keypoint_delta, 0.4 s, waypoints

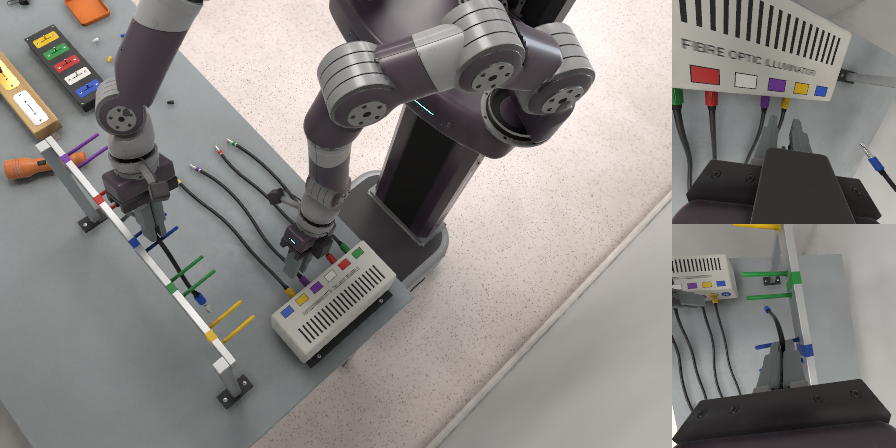R -216 872 361, 7 90 -43, -71 -26 -65, 7. L 19 1070 372, -22 91 -36, -68 -41 -61, 20. Base. Camera 1185, 8 91 40, 100 -9 0

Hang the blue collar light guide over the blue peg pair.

R500501500511504511489496490 L500500500 B500500500
